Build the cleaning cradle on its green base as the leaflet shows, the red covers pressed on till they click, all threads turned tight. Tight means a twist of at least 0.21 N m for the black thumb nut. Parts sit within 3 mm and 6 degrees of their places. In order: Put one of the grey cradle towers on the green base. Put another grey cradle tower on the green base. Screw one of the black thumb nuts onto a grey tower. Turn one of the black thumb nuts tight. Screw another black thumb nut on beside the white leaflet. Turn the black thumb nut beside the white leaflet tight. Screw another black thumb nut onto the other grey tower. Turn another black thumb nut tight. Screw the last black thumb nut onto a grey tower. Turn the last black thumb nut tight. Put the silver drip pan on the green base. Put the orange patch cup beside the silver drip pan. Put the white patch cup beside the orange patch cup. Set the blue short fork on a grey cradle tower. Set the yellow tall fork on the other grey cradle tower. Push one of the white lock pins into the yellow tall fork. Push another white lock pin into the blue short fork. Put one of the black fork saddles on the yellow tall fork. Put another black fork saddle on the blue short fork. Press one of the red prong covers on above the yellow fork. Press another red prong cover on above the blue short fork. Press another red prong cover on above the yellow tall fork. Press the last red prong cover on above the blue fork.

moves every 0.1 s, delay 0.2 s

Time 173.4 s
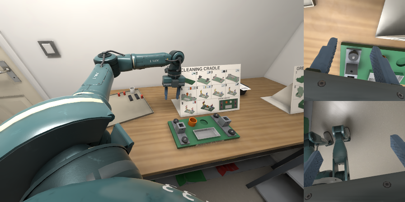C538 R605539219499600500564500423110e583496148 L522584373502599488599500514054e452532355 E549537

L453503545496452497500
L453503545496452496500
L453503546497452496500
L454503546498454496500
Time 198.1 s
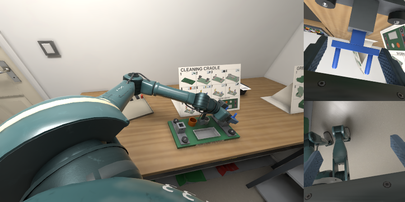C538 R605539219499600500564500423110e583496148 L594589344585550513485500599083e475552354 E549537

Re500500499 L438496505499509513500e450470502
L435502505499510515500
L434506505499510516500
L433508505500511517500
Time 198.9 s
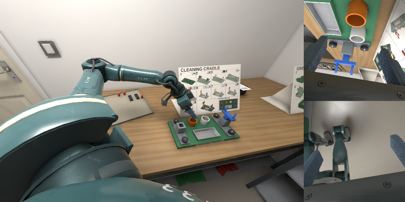C538 R605539219499600500564500423110e583496148 L546588349560580494510500599083e440537352 E549537

L430509507505513520500
L431508508506513520500
L430508509507514521500
L430508510507514521500
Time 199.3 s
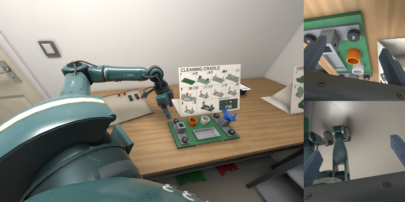C538 R605539219499600500564500423110e583496148 L517592351535593490528500596086e425539346 E549537

L430507510508513520500
L430507510509513520500
L431506511511513519500e472509474
L430506512511514518500e471512469
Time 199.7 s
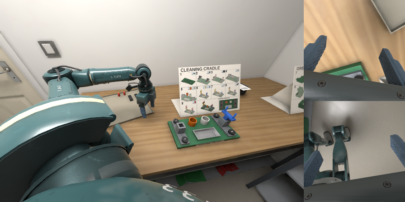C538 R605539219499600500564500423110e583496148 L489594355507600496546500589086e414541339 E549537

L431505512512513518500e470512465
L432504512512513517500
L432504512513512516500
L432504512513512515500
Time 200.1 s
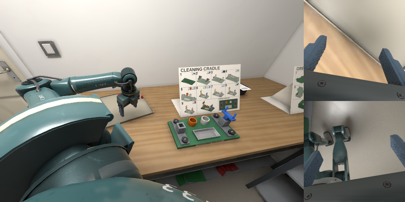C538 R605539219500600500564500423110e583496148 L460597360483598514562500578086e402546326 E549537

L433504511513512514500e474497443
L434503511513511512500e479497439
L436503511513510511500e484495439
L436505511513510510500
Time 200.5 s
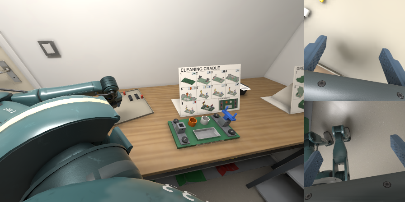C538 R605539219499600500564500423110e583495148 L432598364468588535575500566086e390545304 E549537

L441508510511509509500e495479456
L447509509510508507500e499469470
L460511507508506505500e501473485
L474513504506504503500e501481495
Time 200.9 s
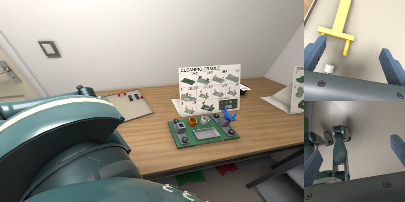C538 R605539219499600500564500423110e583496148 L407601369463576554583501555086e385541282 E549537

L488509502
hold
L500500500
hold
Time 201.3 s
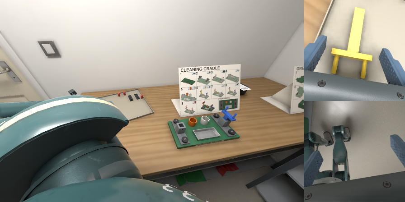C538 R605539219500600500564500423110e583496148 L397605371464570561586500551086e385533278 E549537

L500501500
L500507500e500498505
L501513500e500496509
L501516500e500500510
L501515500
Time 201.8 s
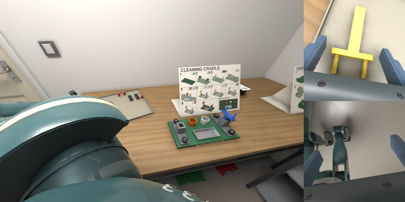C538 R605539219500600500564500423110e583496148 L397607371464570561586500551086e385533279 E549537

L500510500
L500506500500500499460
L500502500500500499460
L500501500500500500460
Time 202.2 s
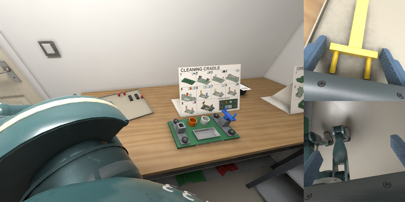C538 R605539219500600500564500423110e583496148 L397613371464570561586500551085e385534282 E549537

L500500500500500500460
L501498500500500500490
L502488499499499500490
L506476498498498499490
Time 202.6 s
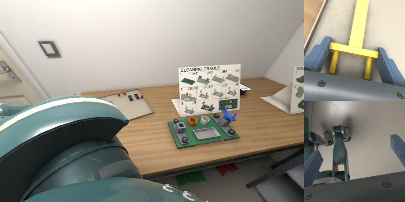C538 R605539219500600500564500423110e583496148 L397613371464570561586499551071e385534282 E549537

L523471493494494496500e503481506
L542472487490491493500e504486516
L554477483487488490500e504495526
L558481481485486488500e504503533
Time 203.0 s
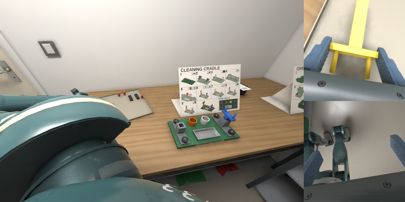C538 R605539219500600500564500423110e583496148 L404603368464576554583499556071e386528282 E549537

L561484480485485487500e506510540
L563486480485484485500e508515543
L563486480485483483500
L563485481485482482500
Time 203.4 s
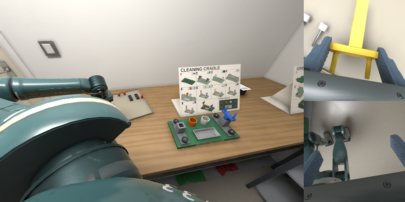C538 R605539219500600500564500423110e583496148 L428595360469590530570500572071e388528295 E549537

L564485481486482480500
L566485482488481479500e514515532
L567484482489481478500
L567483483491481477500
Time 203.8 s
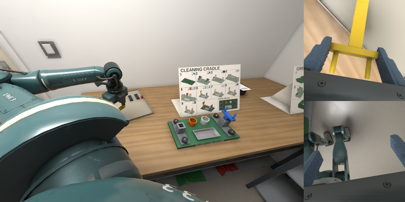C538 R605540219500600500564500423110e583496148 L454589352491599505549500587071e393534311 E549537

L567483484492481476500
L567482484494481476500
L567482485495482477500
L567482486497483477500
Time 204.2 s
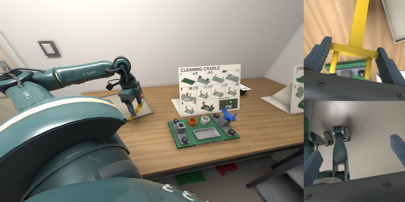C538 R605539219500600500564500423110e583496148 L482582345523597494524500597071e398538322 E549537

L566482487499484478500
L564482488500485479500
L561486489500486482500
L556490490501488484500
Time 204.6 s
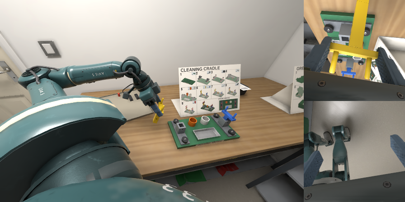C538 R605539219500600500564500423110e583496148 L509575338553585500501500600071e405539330 E549537

L544496492501491488500
L530501494501494491500
L516503497
hold
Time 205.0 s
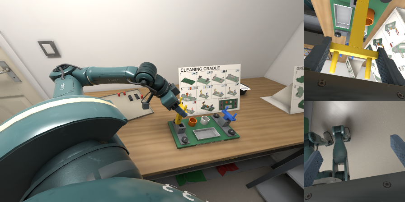C538 R605539219500600500564500423110e583496148 L530572334567573510486500599071e418540342 E549537

hold
hold
L500501500
L500503501501499499500
L500505501
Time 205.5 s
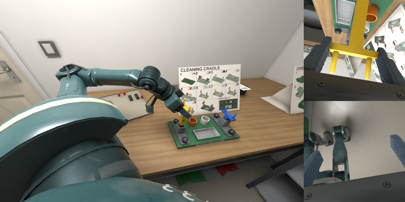C538 R605539219500600500564500423110e583496148 L532573334569571511484500599071e421541344 E549537

L501506501
L501506500
L500506500
L500505500
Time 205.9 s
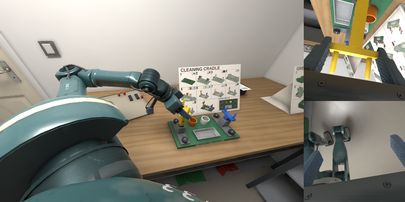C538 R605539219500600500564500423110e583496148 L532574334570571512483500599071e421541344 E549537

L500505500
L500506500
L500506500
L500506500
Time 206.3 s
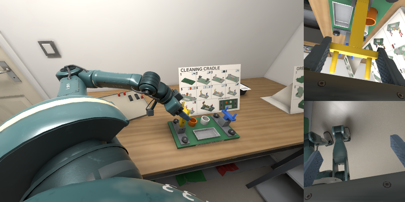C538 R605539219500600500564500423110e583496148 L533577334570571512483500599071e421542344 E549537

L500506500
L500506500
L500505500
L500505500
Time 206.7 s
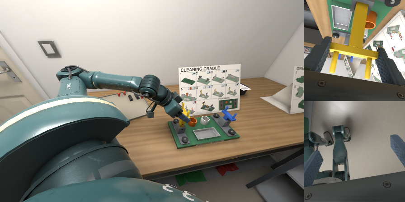C538 R605539219500600500564500423110e583496148 L533579334570571512483499599071e421542344 E549537

L500506500
L500506500
L500505500
L500505500
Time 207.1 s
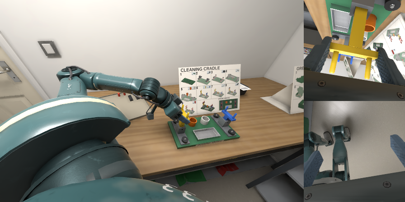C538 R605539219500600500564500423110e583496148 L533582334570571512483500599071e421542344 E549537

L500506500
L500506500
L500506500
L500506500
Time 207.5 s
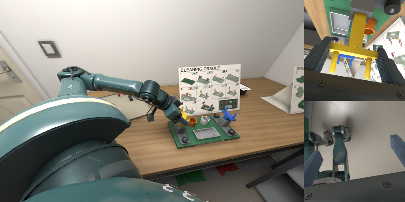C538 R605539219500600500564500423110e583496148 L533584334570571512483500599071e421543344 E549537

L500506500
L500504500
hold
hold
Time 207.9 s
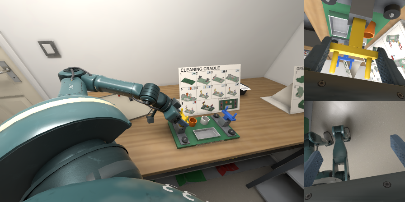C538 R605539219500600500564500423110e583496148 L533587334570571512483499599071e421543344 E549537

L500502499
L500501499500500501512
L500500498
hold
hold
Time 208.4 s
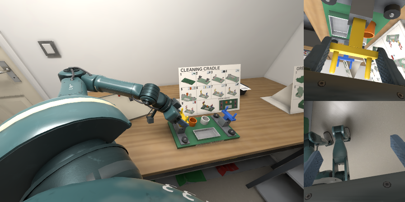C538 R605539219500600500564500423110e583496148 L533587334569571512483499599075e421543344 E549537

L500498500
L500487501
L497474502
L484469507499495503500
